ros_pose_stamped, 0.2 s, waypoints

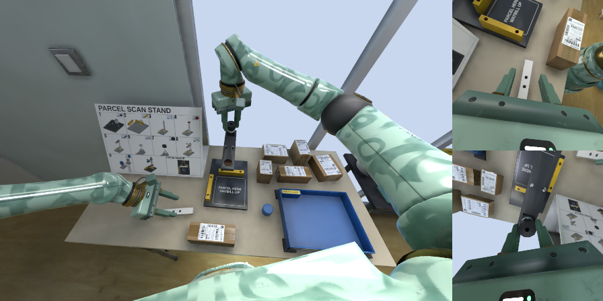R 527 -114 254, -1 0 -100, -22 98 0, 32. L 362 124 67, -8 -64 -77, -99 13 0, 49. Base. Head -12 49. Camera 134 -16 593, 64 -13 -76, -20 -98 0
right_pose: {position: {x: 0.5272, y: -0.1135, z: 0.2538}, orientation: {x: 0.110, y: -0.994, z: -0.002, w: 0.005}}
right_gripper: {position: 0.0322}
left_pose: {position: {x: 0.3618, y: 0.1245, z: 0.0671}, orientation: {x: 0.618, y: -0.708, z: 0.227, w: 0.257}}
left_gripper: {position: 0.0486}
base: {forward: 0.0000, left: 0.0000, turn_left: 0.000}
head: {pan: -0.203, tilt: 0.864}

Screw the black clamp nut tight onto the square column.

right_pose: {position: {x: 0.5267, y: -0.1131, z: 0.2533}, orientation: {x: 0.114, y: -0.993, z: -0.002, w: 0.005}}
right_gripper: {position: 0.0432}
left_pose: {position: {x: 0.3617, y: 0.1246, z: 0.0672}, orientation: {x: 0.618, y: -0.708, z: 0.227, w: 0.257}}
